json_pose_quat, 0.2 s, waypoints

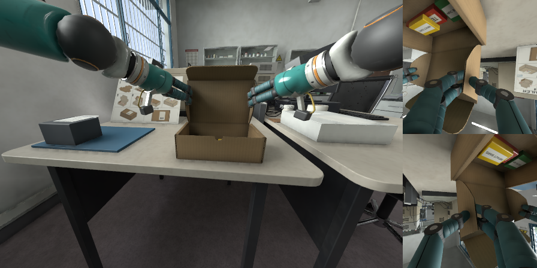R 601 -98 159, 79 48 -38, -52 85 -1, 0, tips 0 -8 144, 12 11 148, -12 6 146. L 598 112 164, 82 -43 -39, 47 88 1, 0, tips 0 6 144, 12 -12 147, -12 -7 146. Base. Head 7 18. Camera 186 11 187, 94 11 -31, 12 -99 0
{"right": {"position": [0.601, -0.098, 0.159], "rotation": [0.536, -0.228, 0.799, 0.150], "gripper": 0.000, "thumb": [0.000, -0.008, 0.144], "index": [0.012, 0.011, 0.148], "middle": [-0.012, 0.006, 0.146]}, "left": {"position": [0.598, 0.112, 0.164], "rotation": [0.539, 0.204, 0.807, -0.129], "gripper": 0.000, "thumb": [0.000, 0.006, 0.144], "index": [0.012, -0.012, 0.147], "middle": [-0.012, -0.007, 0.146]}, "base": [0.000, 0.000, 0.000], "head": [0.119, 0.320]}

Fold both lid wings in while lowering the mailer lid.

{"right": {"position": [0.584, -0.093, 0.144], "rotation": [0.523, -0.236, 0.805, 0.152], "thumb": [0.000, 0.003, 0.139], "index": [0.012, -0.004, 0.141], "middle": [-0.012, 0.000, 0.143]}, "left": {"position": [0.582, 0.108, 0.146], "rotation": [0.527, 0.209, 0.813, -0.133], "thumb": [0.000, -0.002, 0.141], "index": [0.012, 0.003, 0.140], "middle": [-0.012, 0.001, 0.142]}, "head": [0.118, 0.318]}
